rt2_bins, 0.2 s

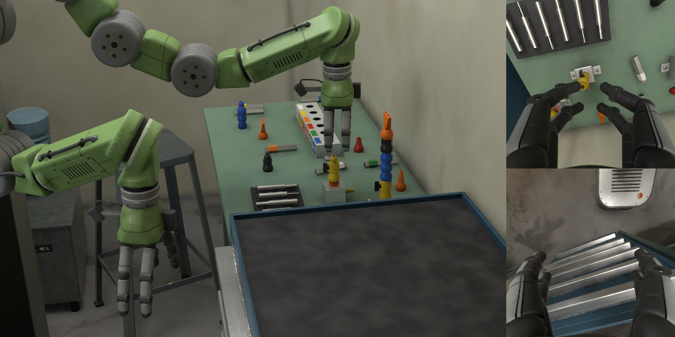R 383 -293 113, 0 0 -100, 0 100 0, 126, tips 18 -74 147, 18 74 147, -18 74 147, -18 -74 147. L 614 291 131, 0 0 -100, -9 100 0, 27, tips 18 21 146, 18 -22 146, -18 -18 146, -18 18 146. Base. Camera 834 -1397 835, -22 89 -41, 98 22 -5

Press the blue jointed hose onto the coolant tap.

0 128 128 128 128 128 128 0 128 128 128 128 128 128 128 128 128 128 128 128 109 154 134 128 127 135 203 128 128 129 128 128 128 128 128 128 128 129 129 128 128 128
